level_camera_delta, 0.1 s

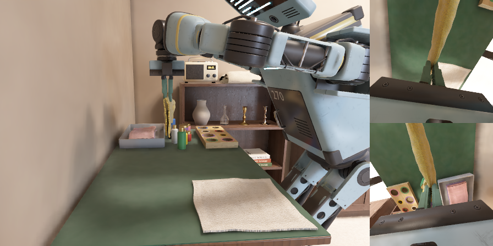R -68 80 954, 0 100 0, -100 0 -7, 6. L -58 79 780, 0 100 0, 100 0 8, 6. Base. Camera 338, 0 21 98, 100 0 0

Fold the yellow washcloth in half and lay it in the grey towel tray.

R499500501500500500501 L499500501500500500501 B513474494
